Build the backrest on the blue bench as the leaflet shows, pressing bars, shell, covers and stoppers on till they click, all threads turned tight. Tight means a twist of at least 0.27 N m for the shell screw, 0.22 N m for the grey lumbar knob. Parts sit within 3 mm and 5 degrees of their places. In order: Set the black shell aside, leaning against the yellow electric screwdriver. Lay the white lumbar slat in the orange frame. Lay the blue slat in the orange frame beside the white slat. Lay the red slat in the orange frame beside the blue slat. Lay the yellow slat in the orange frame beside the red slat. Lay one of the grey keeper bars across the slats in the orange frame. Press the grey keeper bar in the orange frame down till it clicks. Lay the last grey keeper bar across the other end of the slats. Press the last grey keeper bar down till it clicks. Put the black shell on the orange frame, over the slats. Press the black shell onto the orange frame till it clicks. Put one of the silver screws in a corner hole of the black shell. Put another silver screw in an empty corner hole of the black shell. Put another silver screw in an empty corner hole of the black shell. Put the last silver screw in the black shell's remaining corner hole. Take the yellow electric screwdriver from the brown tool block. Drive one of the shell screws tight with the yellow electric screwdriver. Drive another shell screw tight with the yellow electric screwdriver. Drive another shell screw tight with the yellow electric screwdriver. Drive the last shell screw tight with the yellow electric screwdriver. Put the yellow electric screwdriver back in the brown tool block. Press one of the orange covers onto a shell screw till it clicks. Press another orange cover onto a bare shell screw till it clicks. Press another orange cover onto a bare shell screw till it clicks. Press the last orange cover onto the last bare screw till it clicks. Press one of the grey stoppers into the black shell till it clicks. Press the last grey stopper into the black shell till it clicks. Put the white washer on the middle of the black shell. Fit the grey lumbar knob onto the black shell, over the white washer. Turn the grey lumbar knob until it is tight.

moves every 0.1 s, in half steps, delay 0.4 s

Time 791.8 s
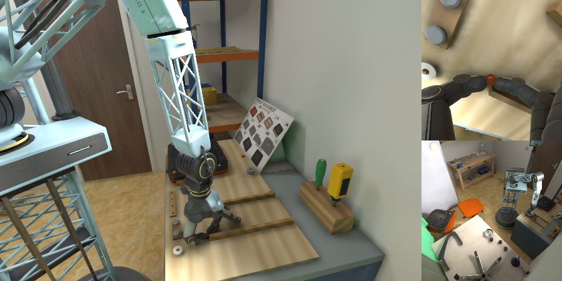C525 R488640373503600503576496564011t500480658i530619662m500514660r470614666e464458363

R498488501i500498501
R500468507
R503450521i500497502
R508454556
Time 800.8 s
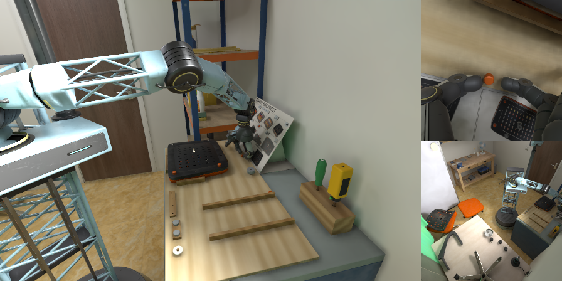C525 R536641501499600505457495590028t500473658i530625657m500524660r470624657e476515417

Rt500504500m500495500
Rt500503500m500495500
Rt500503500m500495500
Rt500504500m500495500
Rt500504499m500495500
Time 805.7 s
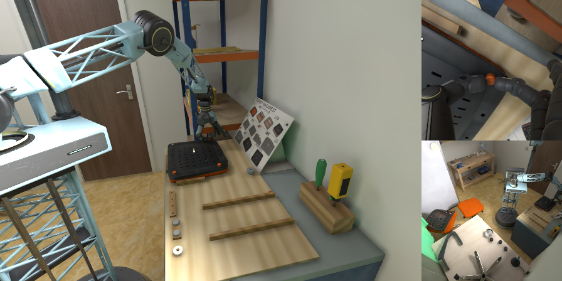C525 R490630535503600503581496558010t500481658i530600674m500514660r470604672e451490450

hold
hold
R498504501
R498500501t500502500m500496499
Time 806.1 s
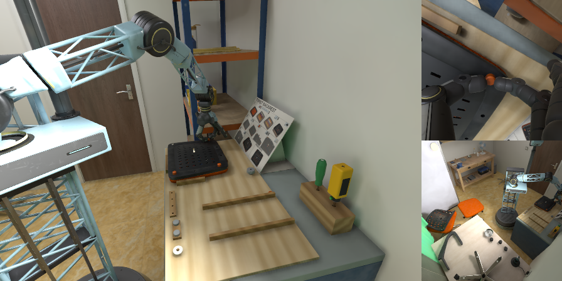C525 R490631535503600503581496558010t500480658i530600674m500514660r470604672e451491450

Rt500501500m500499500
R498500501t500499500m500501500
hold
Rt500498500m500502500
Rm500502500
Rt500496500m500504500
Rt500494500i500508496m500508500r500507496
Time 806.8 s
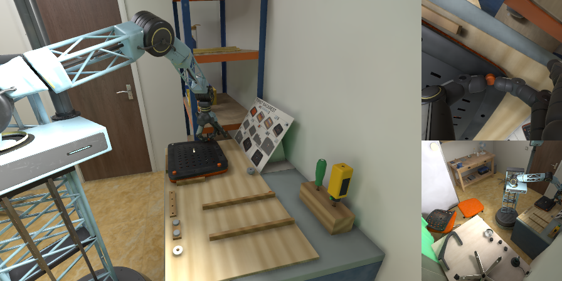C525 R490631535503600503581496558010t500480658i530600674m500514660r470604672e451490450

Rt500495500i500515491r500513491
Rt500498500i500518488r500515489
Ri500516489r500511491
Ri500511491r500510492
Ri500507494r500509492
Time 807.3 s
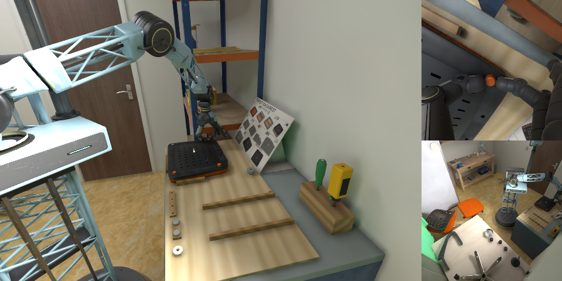C525 R490631535503600503581496558018t500477658i530601673m500518660r470605672e451490450

Rr500508493
Ri500503497
Ri500503497
hold
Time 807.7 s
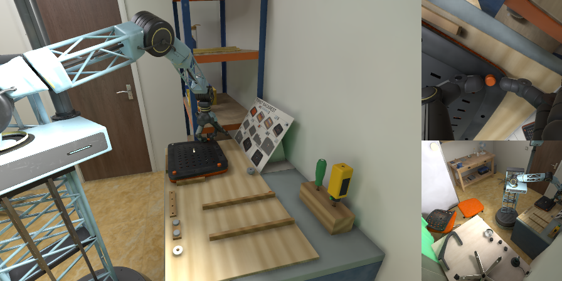C525 R490631535503600503581496558025t500474658i530620661m500523660r470616664e451490450

Ri500503497
R504486491500498500500t500499500i500506494m500501500r500501499
R511464479500492500500
R526456457498480501500
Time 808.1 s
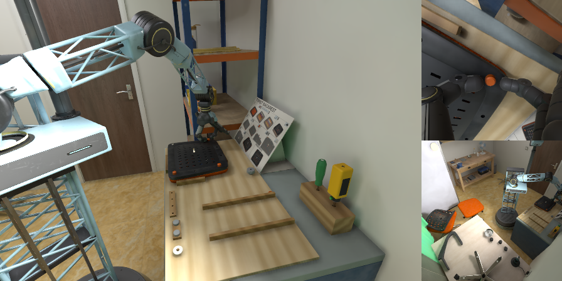C525 R490631535503600503581496558025t500475658i530618663m500523660r470624658e451490450

R541472429496468500500
R552494411494458501500e547490430
R554500407495452503500r500502498e552496423
R554500407496450505500
R552498408496448505500
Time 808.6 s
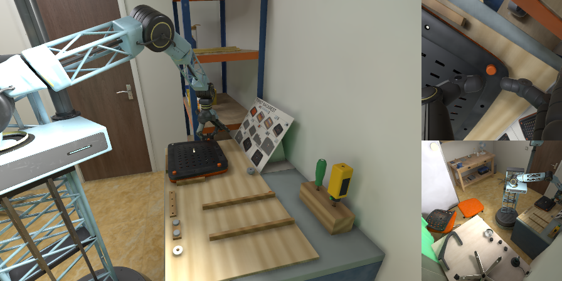C525 R492625531503600503577496563027t500474658i530619662m500524660r470623658e452486446

R552500411495444503500
R552500411494442506500
R550500412494442506500
R551502414494440506500
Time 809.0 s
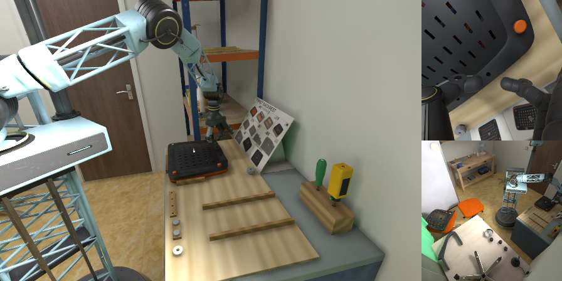C525 R503624513501600500553499585027t500474658i530619662m500524660r470623659e461484431

R551502414497440507500
R549500415497438507500
R550500412497438507500e530522429
R549500415495438508500
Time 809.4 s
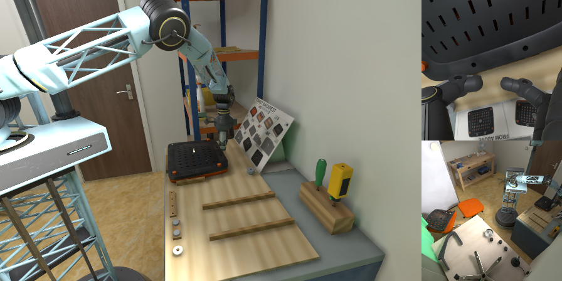C525 R512624495498600497515503599027t500474658i530619662m500524660r470623659e469485417

R551502414496440509500
R551500414498440508500
R550500412499440510500
R550500412499442510500
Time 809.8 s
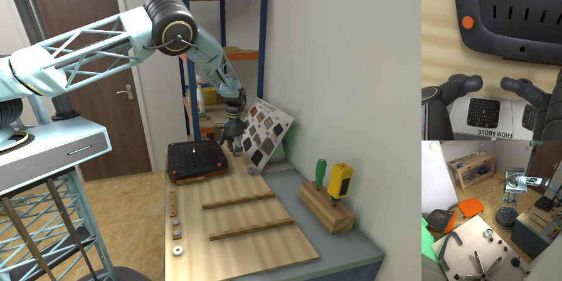C525 R522625477496600494471505595027t500474658i530619662m500524660r470623659e475488402

R551502414499444510500
R552502411499446510500
R552500408499446510500e510526443
R552500408501448509500e511528444
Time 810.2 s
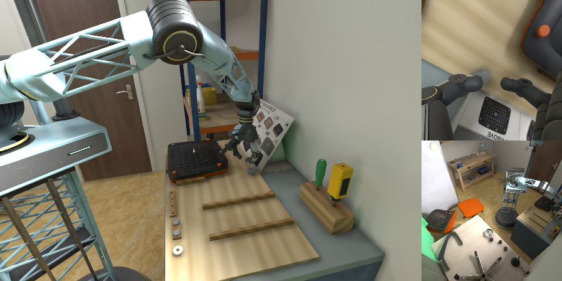C525 R532625459494599490433503574027t500474658i530619662m500524660r470623659e479492389

R551506409500454507500e510530450
R551514414500460507500
R540530430499468505500
R524548458499480503500
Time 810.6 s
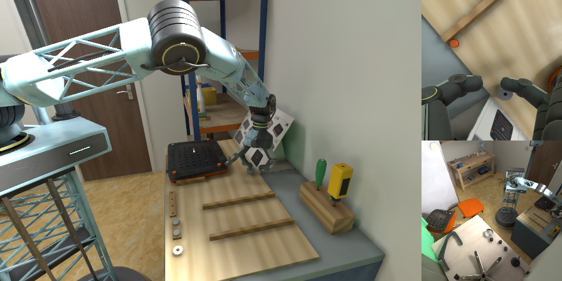C525 R542625441491599487410497543027t500474658i530619662m500524660r470623659e481497377

R509546483
R502526496500498500500
hold
hold
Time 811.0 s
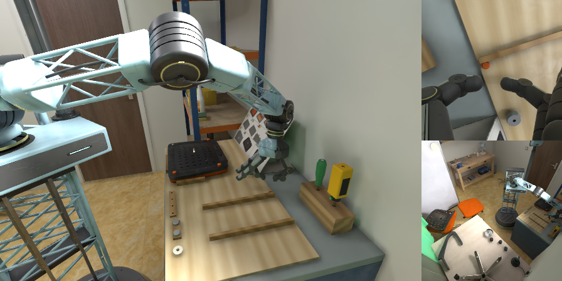C525 R551627425489598485402492517027t500474658i530619662m500524660r470623659e482504368

hold
R497512502
R495526503499502498500
R495530503
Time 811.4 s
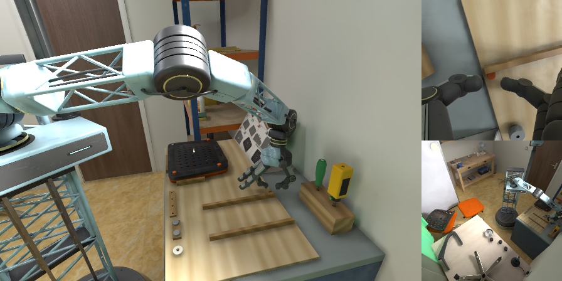C525 R553634421489598484401491510027t500474658i530619662m500524660r470623659e483509368

R498522501
R500516500
R499514498
R498508501
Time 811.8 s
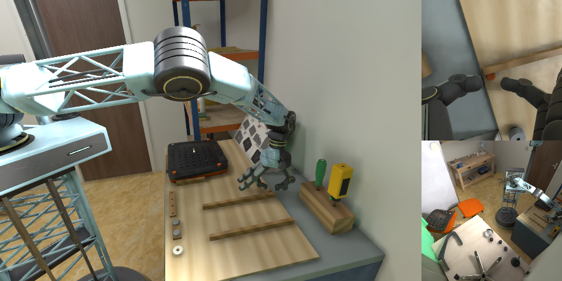C525 R553637422489598484401491511027t500474658i530619662m500524660r470623659e483510369

hold
hold
Rt500503500m500497500r500502498
Rt500505500m500495500
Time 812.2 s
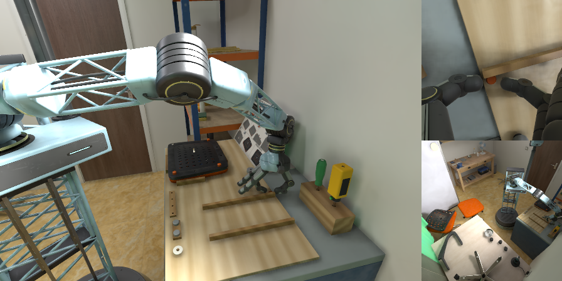C525 R552641422490598484401491511027t500474658i530619662m500524660r470623659e484512370

hold
Rt500504500m500495500
Rt500498500m500495500
Rt500498500m500495500
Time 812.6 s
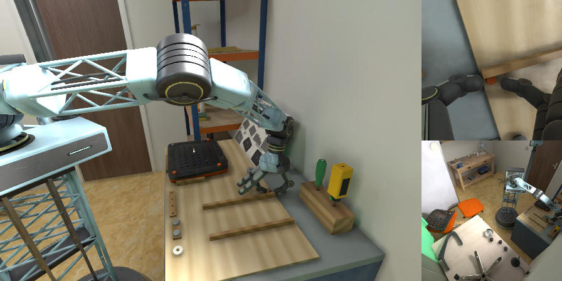C525 R552641422490598484401492511025t500475658i530619662m500523660r470622659e484512370

Rm500495500
Rm500495500
Rm500495500
Rm500495500
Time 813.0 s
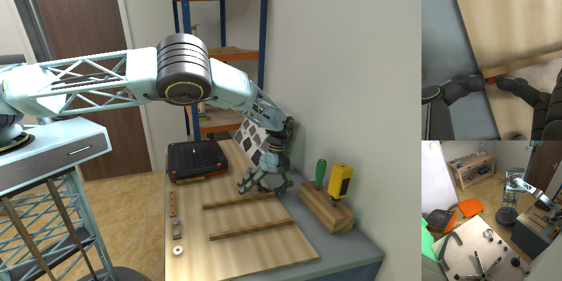C525 R552641422490598484401492511017t500477658i530619662m500517660r470622659e484512370

Rt500502500m500499500
Rt500504499i500505496m500498498r500502498
Rt500505498i500501500m500496497r500497502
Ri500497503r500494505
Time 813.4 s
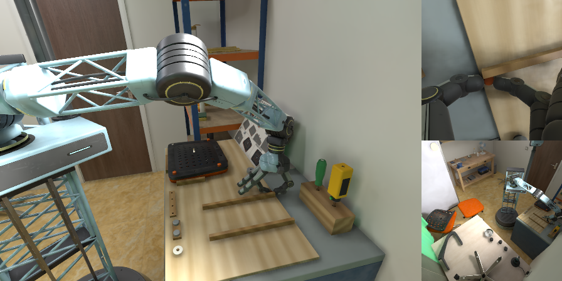C525 R552641422490598484401492511013t500475658i530619662m500512660r470622659e484512370

Rt500504498i500493505m500495498r500493505
Rt500504499i500492506r500496503
Ri500492506r500498501
Ri500492505r500501499
hold
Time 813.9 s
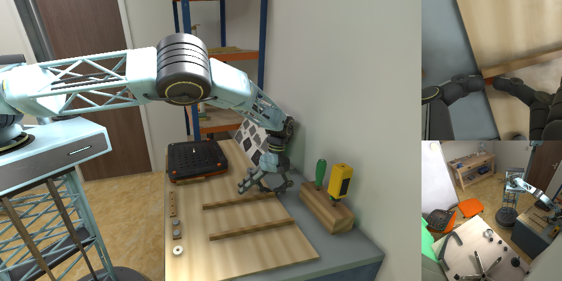C525 R552641422490598484401492511011t500477658i530619662m500511659r470617664e484512370

hold
R499496498i500496502r500502498
R498488501i500495503
R494466506
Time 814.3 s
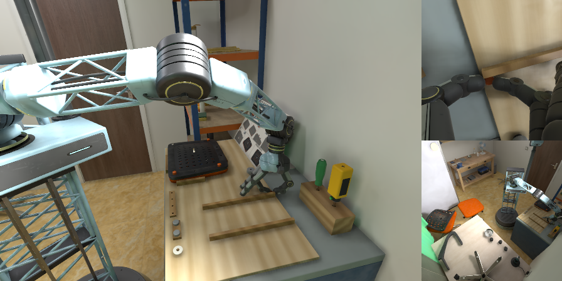C525 R552641422490598484401492511011t500477658i530611668m500511660r470609669e484512370

R481448516t500504498i500496502
R455448538e493450500
R429464561e493454511
R413478577e492458526
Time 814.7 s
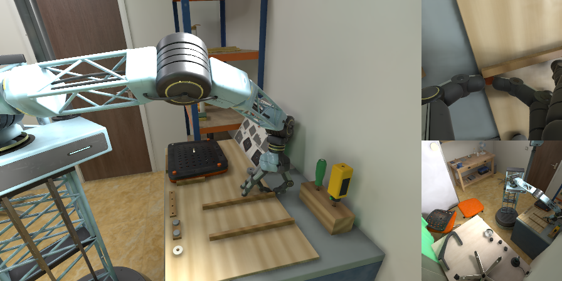C525 R552640422490598484401491511010t500477658i530604672m500511660r470606671e484512370

R409482582e492462537
R408484580e492468537
R410484579e490470538
R410484579e491474543
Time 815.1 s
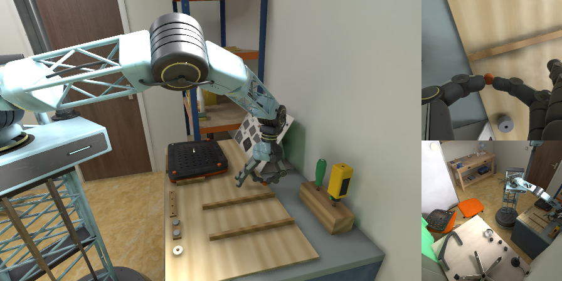C525 R544631429490598484401492511010t500477658i530600674m500511660r470605672e482502370

R410484579e490476546
R410484579501498502500e489478548
R410486579e488482551
R410484579e486482555
